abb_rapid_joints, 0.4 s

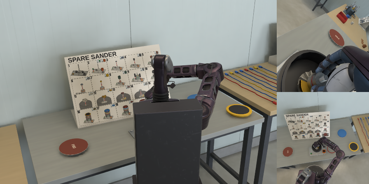R joints 110 32 -110 97 139 -60 -65, 436 -11 151, 0 -1 -100, -39 92 -1, 22, tips 12 20 104, 20 54 106, 5 56 105, -8 33 55, -18 32 50. Torso joints 595. Base. Camera -1098 161 952, 91 -6 -42, -8 -100 -4
MoveAbsJ [109.9,31.8,-110.1,96.7,139.1,-60.0,-64.6], vmax, fine, tool0;
g_MoveTo 22.1;
Set_thumb [12.4,20.3,104.0];
Set_index [20.1,53.6,105.6];
Set_middle [5.5,56.5,105.3];
Set_ring [-7.9,33.4,54.9];
Set_little [-17.5,32.5,49.6];
Set_torso [595.3];
Set_base [0.0,0.0,0.0];

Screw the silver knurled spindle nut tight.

MoveAbsJ [131.9,29.8,-135.8,116.8,122.8,-21.2,-8.4], vmax, fine, tool0;
g_MoveTo 3.5;
Set_thumb [14.5,38.5,99.1];
Set_index [18.4,45.8,102.4];
Set_middle [4.6,44.4,101.7];
Set_ring [-7.9,33.4,51.6];
Set_little [-17.5,32.5,47.6];
Set_base [-0.1,-0.1,0.0];
